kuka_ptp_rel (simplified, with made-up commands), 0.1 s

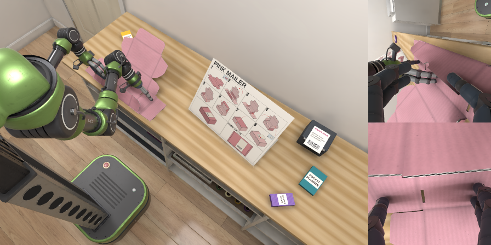R joints -39 19 69 -37 -105 -51, 506 27 17, 19 2 -98, 0 100 2, 126, tips 0 -75 146, 12 75 146, -12 74 147. L joints 21 -3 100 20 -101 -108, 429 193 88, 4 -87 -49, 4 50 -87, 57, tips 0 37 145, 12 -37 147, -12 -38 146. Torso joints 728. Base. Camera 57 -640 1117, 36 30 -88, 64 -77 0

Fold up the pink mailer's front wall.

R: GRIP(118.3)
L: PTP_REL {A1 0.82, A2 -0.67, A3 0.48, A4 0.44, A5 -1.74, A6 -0.13}
L: GRIP(62.9)
L: SET_thumb({thumb_x 0.0, thumb_y 1.0, thumb_z 0.1})
